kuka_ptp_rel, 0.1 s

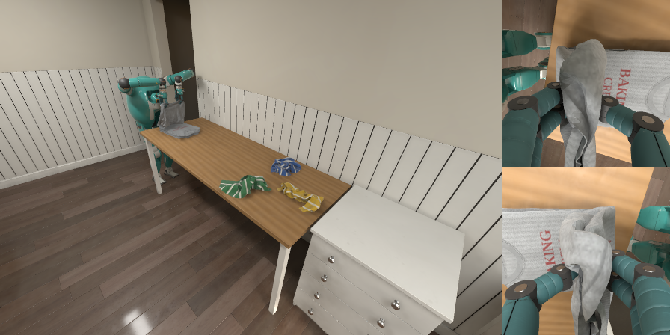R joints 106 55 -78 105 112 -90 -109, 393 -102 1060, -11 -1 -99, -99 -2 11, 5, tips 0 -12 144, 12 11 145, -12 11 145. L joints 111 54 -85 105 -64 85 72, 391 89 1062, -11 -1 -99, 99 2 -11, 3, tips 0 8 143, 12 -12 146, -12 -11 146. Torso joints 486. Base. Camera 2197 -1381 1666, -44 73 -52, 84 54 5

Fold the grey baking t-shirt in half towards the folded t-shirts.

R: PTP_REL {A1 1.06, A2 0.57, A3 0.96, A4 0.54, A5 0.78, A6 -0.86, A7 0.54}
R: GRIP(0.0)
L: PTP_REL {A1 1.20, A2 0.64, A3 0.75, A4 0.54, A5 0.68, A6 0.76, A7 0.62}
L: GRIP(0.0)
